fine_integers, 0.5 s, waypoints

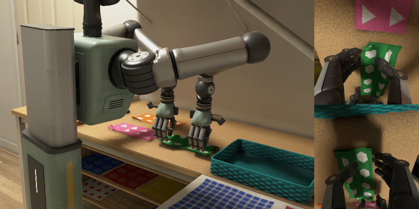R 436 -189 821, 0 0 -100, -98 -19 0, 39, tips 0 -29 145, 23 28 146, 0 28 147, -23 28 147. L 400 -22 821, 1 1 -100, 98 19 1, 40, tips 0 30 145, 23 -28 147, 0 -28 147, -23 -28 147. Base. Camera -617 -1032 1373, 66 70 -28, 73 -68 3
43625,-18906,82109,-24241,19976,-63,3939,0,-2941,14491,2303,2768,14642,0,2767,14674,-2303,2759,14669,40023,-2229,82096,20020,24153,218,3990,0,2969,14523,2303,-2777,14685,0,-2791,14656,-2303,-2816,14698,0,0,0

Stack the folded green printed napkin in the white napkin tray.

43768,-18933,79900,-24180,19901,-97,3972,0,-2915,14483,2303,2778,14636,0,2777,14668,-2303,2769,14663,39888,-2306,79953,20029,24204,58,3982,0,2984,14518,2303,-2744,14679,0,-2737,14650,-2303,-2827,14692,-5,2,-2
